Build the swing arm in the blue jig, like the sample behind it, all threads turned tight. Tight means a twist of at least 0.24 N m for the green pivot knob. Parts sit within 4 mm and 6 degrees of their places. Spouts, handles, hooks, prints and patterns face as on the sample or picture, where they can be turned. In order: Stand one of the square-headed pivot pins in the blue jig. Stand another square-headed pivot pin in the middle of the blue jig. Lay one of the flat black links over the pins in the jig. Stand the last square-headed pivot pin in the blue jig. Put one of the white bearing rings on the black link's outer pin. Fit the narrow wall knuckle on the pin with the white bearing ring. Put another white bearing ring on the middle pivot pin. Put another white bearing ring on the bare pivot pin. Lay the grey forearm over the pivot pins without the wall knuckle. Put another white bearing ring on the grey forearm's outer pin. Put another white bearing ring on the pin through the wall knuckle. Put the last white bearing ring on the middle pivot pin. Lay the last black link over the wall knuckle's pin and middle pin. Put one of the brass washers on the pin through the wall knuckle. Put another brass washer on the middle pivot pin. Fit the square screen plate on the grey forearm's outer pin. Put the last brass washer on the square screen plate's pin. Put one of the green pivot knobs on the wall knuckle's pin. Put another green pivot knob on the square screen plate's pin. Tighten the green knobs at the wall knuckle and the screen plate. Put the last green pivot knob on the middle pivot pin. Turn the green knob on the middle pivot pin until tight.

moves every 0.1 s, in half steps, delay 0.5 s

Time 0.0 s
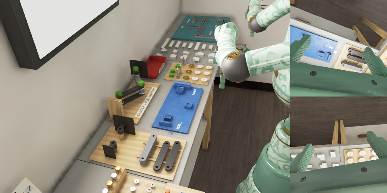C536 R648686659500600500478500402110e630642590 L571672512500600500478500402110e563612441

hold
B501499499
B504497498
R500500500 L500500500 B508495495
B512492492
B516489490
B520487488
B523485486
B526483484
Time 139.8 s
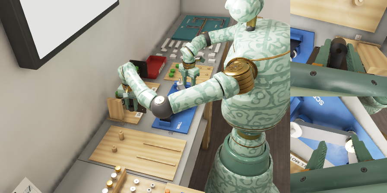C536 R543722580501600499564499423052e576682640 L467717531498600498406499535032e504668468

R518520604501486501500e584506531 L574476581
R518518604503486500500e577502523 L574476581500500503500
R518520604501484499500e572500518 L574478581
R520520602500484500500e568498513 L574482581500500503500
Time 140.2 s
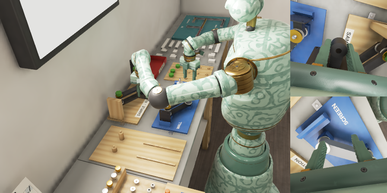C536 R547724602501600499572499431052e593684652 L482711548496600498407497535032e502664477

R520522602501484501500e560496512 L574486581
R518522604501484501500e555494509 L574488581
R518522604501484499500e545494507 L575492583500500503500
R518522604501484499500e537494504 L575496583
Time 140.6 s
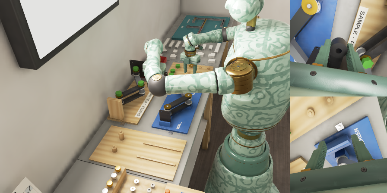C536 R551728624501600500579499439052e611685658 L497706565495600497406496535032e502659492

R518522604501484501500e530496502 L575504583500500503500
R518520604501484501500 L573514580
R518518595501486501500 L562530568501502501500
R516514584501488501500 L548544554501502501500
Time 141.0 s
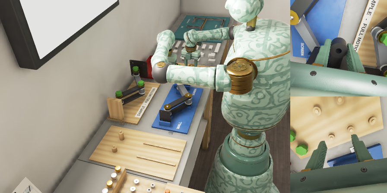C536 R555733645501600499586499448052e624685661 L512704582494600496406495535032e506655510

R511508561501490501500 L529542533501500501500
R505504537 L514532515
R501500516501498499500 L504516504
R500498503
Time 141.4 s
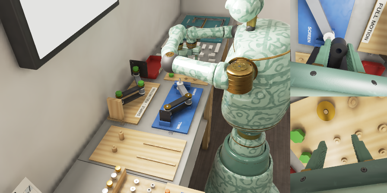C536 R559738667501600499591498458052e630684662 L527706599492600495407494535032e517654529

hold
L500498497
hold
hold
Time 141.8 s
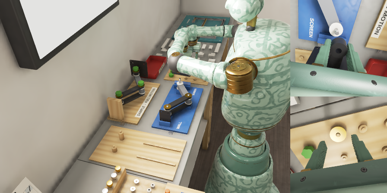C536 R561740678501600499593499464052e631683662 L533714605491599495407493535032e524659537

hold
hold
hold
hold
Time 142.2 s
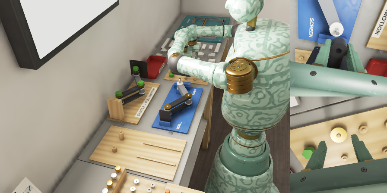C536 R561740678501600500593499464052e631683662 L533714605491599495407493535032e525659537

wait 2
R501508499 L502508490
R501518499 L500518483
R500530497 L498526483
R499538499 L499528487
R501534499 L500524494
R503524500 L501518499
L501514499
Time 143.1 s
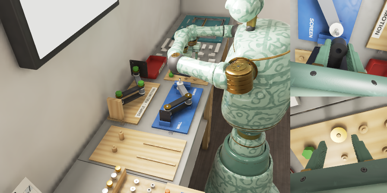C536 R561740678501600500593499464052e631683662 L533715604491599496407493535032e524660536

R501502499500500500460 L503514500
R500498500500500500460 L503514500
R500500500500500500460 L503514500
R501500499501500501490 L503512500
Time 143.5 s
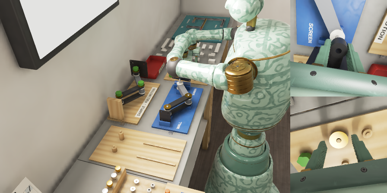C536 R561747678502600499593498464052e630687660 L533721602491599495407493535032e523664534

R501500499501500501490 L503508500501502499500
R501500499500500500490 L501508499504502493500
L499510499506500489500
L496512498507498487500
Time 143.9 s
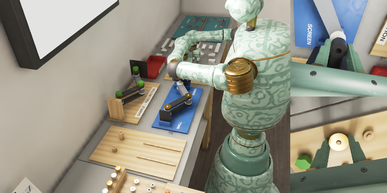C536 R561749678501600499593498464039e630687660 L533724602491599495407493535032e523666534

L499514499506500489500
L501514499504500493500
L500510500
hold
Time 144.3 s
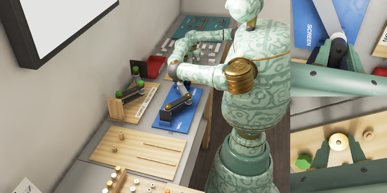C536 R561749678501600500593499464039e630687660 L533727602493600496407494536032e523668533

hold
hold
R500488500 L501500499500500500518
R500476497
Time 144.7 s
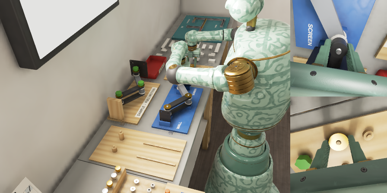C536 R561749678501600500593499464039e630687660 L533730602500600500407500535032e522671530

R497460491
R493448481 L500496500
R486434461 L500486500
R479428440 L500474500500500500510
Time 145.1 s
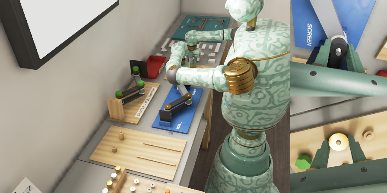C536 R562749678501600500593499464039e630687660 L532731602500600500406500535034e522672530

R473430424 L499466496500498500500
R470434416 L496460487500494500500
R467442410 L490458466500488500500
R465446407 L482460440500480500500
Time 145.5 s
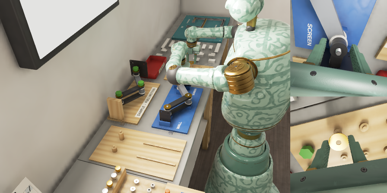C536 R560740676501600500593499463039e631684661 L532731602500600500406500535050e522672530

R463452403e439494497 L476466416500476500500
R465456401e435494492 L470472402499472499500
R465460401e430490489 L466478394499470499500
R463464403e424484486 L468482393499470499500
